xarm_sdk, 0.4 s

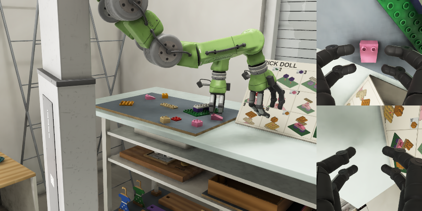R 523 -277 122, 39 -7 -92, 92 -4 40, 44, tips 18 -30 147, 18 30 146, -18 30 146, -18 -30 146. L 520 -4 38, 0 0 -100, 71 70 0, 44, tips 18 30 130, 18 -30 130, -18 -30 130, -18 29 130. Base. Camera -381 -1041 416, 49 83 -25, 86 -50 2
right.set_servo_cartesian([523.5, -277.4, 122.1, 156.5, 2.7, 86.2])
right.set_gripper_position(296)
right.move_thumb(18.4, -29.9, 146.5)
right.move_index(18.4, 30.0, 146.3)
right.move_middle(-18.4, 30.0, 146.3)
right.move_ring(-18.4, -29.9, 146.3)
left.set_servo_cartesian([519.6, -3.8, 37.8, 179.9, 0.0, 134.8])
left.set_gripper_position(297)
left.move_thumb(18.5, 30.1, 130.1)
left.move_index(18.4, -30.0, 130.4)
left.move_middle(-18.4, -29.6, 130.3)
left.move_ring(-18.4, 29.2, 130.1)
base.move(0.0, 0.0, 0.0)

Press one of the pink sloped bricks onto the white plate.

right.set_servo_cartesian([523.2, -277.0, 122.2, 156.5, 2.7, 86.2])
right.set_gripper_position(297)
right.move_index(18.4, 30.3, 146.3)
right.move_middle(-18.4, 30.3, 146.3)
right.move_ring(-18.4, -30.3, 146.3)
left.set_servo_cartesian([520.5, -5.1, 29.8, 179.9, 0.2, 135.0])
left.move_thumb(18.4, 29.4, 129.9)
left.move_index(18.4, -29.5, 130.5)
left.move_middle(-18.4, -29.1, 129.8)
left.move_ring(-18.4, 29.4, 130.2)
base.move(-0.1, 0.1, 0.0)
